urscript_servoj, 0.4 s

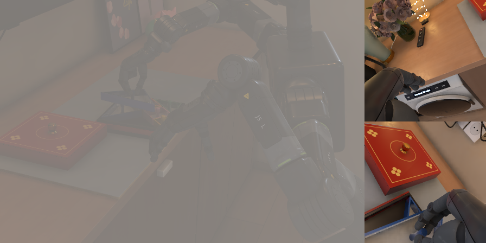R joints 122 65 -114 116 -109 53 -133, 518 -252 124, 2 3 -100, 97 23 3, 4, tips 16 36 124, 24 55 125, 6 57 126, -11 43 56, -22 42 51. L joints 1 76 55 136 90 -103 35, 325 376 242, 0 0 -100, -100 0 0, 96, tips 15 12 123, 21 -106 124, 4 -106 125, -13 -107 122, -28 -104 102. Torso joints 183. Base. Camera 281 1496 837, 4 -91 -42, -100 -6 4
servoj([2.1368, 1.1277, -1.9840, 2.0321, -1.8956, 0.9268, -2.3246]) # right
rq_move(243) # right
set_thumb([0.016, 0.036, 0.124]) # right
set_index([0.024, 0.055, 0.125]) # right
set_middle([0.006, 0.057, 0.126]) # right
set_ring([-0.011, 0.043, 0.056]) # right
set_little([-0.022, 0.042, 0.051]) # right
servoj([0.0118, 1.3346, 0.9613, 2.3703, 1.5634, -1.7934, 0.6161]) # left
rq_move(0) # left
set_thumb([0.015, 0.012, 0.123]) # left
set_index([0.021, -0.106, 0.124]) # left
set_middle([0.004, -0.106, 0.125]) # left
set_ring([-0.013, -0.107, 0.122]) # left
set_little([-0.028, -0.104, 0.102]) # left
set_torso([0.183])
set_base([0.000, 0.000, 0.0000])

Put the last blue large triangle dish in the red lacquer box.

servoj([2.1086, 1.0575, -2.0059, 2.0748, -1.9089, 0.8340, -2.3755]) # right
rq_move(255) # right
set_thumb([0.016, 0.049, 0.120]) # right
set_index([0.023, 0.050, 0.123]) # right
set_middle([0.006, 0.049, 0.123]) # right
servoj([0.0171, 1.3395, 0.9675, 2.3679, 1.5715, -1.7974, 0.6183]) # left
set_torso([0.181])
